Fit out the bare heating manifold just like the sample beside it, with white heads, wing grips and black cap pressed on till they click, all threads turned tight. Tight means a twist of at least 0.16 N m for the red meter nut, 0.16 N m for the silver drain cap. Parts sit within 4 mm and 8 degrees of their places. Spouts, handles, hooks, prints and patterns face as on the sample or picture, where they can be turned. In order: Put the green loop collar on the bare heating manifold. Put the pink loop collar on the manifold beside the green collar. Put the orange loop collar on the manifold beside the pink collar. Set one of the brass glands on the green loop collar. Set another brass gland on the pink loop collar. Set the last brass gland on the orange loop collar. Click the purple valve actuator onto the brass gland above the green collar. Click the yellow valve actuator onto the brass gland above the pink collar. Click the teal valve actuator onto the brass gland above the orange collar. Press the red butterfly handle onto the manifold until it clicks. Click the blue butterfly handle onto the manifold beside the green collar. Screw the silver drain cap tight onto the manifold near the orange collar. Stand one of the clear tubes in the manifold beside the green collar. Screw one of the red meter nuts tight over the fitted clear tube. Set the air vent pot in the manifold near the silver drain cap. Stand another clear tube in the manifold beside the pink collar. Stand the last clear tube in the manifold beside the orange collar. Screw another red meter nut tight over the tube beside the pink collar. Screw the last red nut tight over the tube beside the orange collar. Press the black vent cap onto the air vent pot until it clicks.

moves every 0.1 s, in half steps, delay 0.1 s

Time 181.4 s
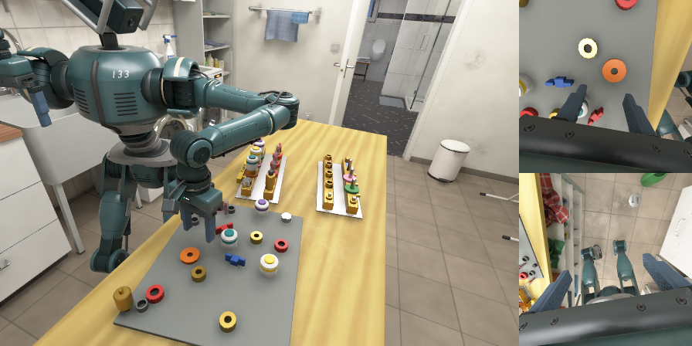C531 R369565391500600500400500506110e297522409 L466617365500600499414501551057e513561423

L485540490501492502500
L495528497500496500500
L500516500
hold
hold
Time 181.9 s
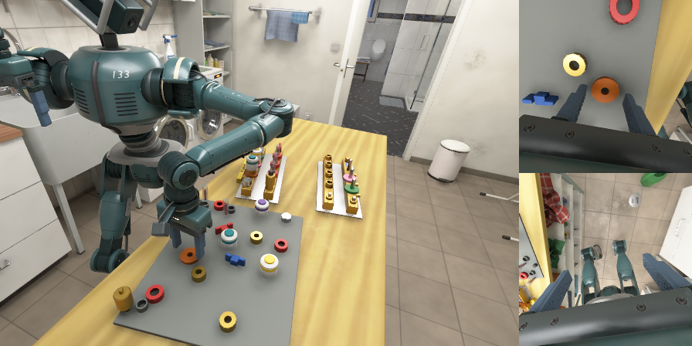C531 R369565391500600500400500506110e297522409 L462626362500600499411500545057e510563419

hold
L501504502
L503510503
L503518503
L501522502
L500520500
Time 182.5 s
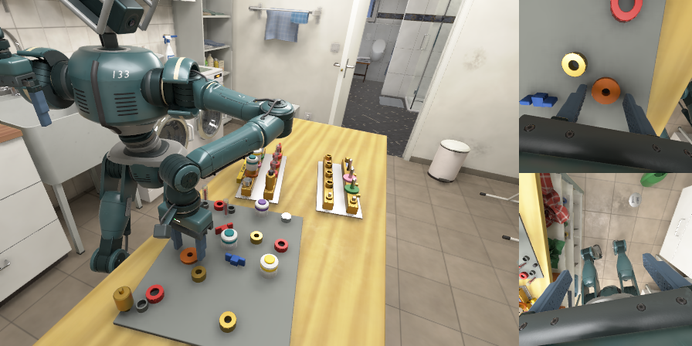C531 R369565391500600500400500506110e297522409 L462628363500600499411501545057e510564419

L500514500
hold
hold
L499500498500500500460
L499500498500500500460
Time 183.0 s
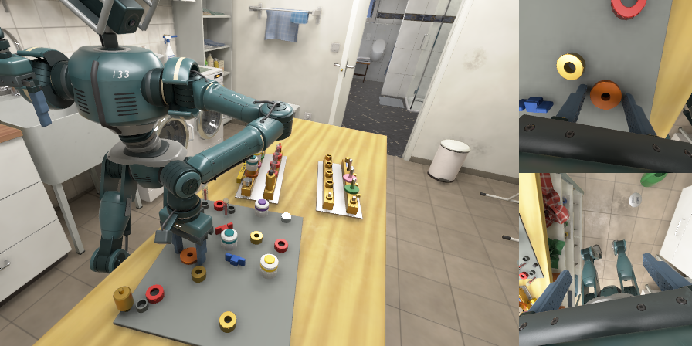C531 R369565391500600500400500506110e297522409 L462631363500600499411501545057e510565419

L500500500500500500460
L500500500500500500460
L500500500500500500490
L500500500500500500490
L500500500500500500490
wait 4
L500488500
L500472500
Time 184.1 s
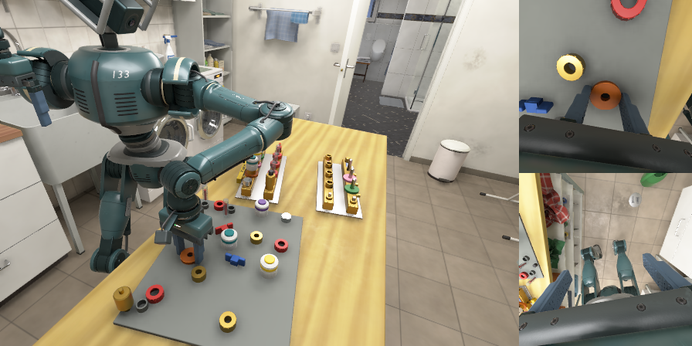C531 R369565391500600500400500506110e297522409 L462631363500600499411500545044e510565419

L501454502
L505444505
L518442514
L532448526
L551454542
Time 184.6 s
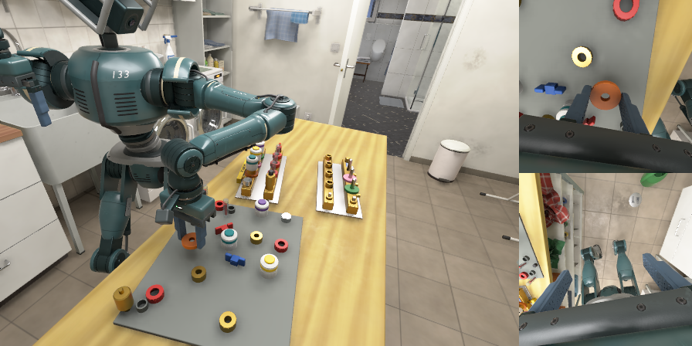C531 R369565391500600500400500506110e297522409 L464618365500600499411501545044e512562421

L567458554
L576464562
L581468566
L584474568
L586478567
